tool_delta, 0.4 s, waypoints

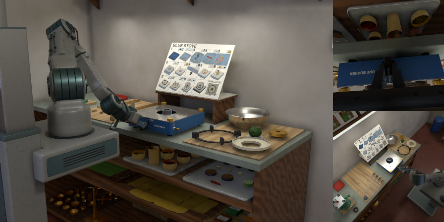R -120 461 1645, 51 58 63, -77 -1 64, 13. Base. Camera 508, 0 23 97, 100 0 0

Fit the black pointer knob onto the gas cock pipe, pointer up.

R498501503500500500487 B500500500
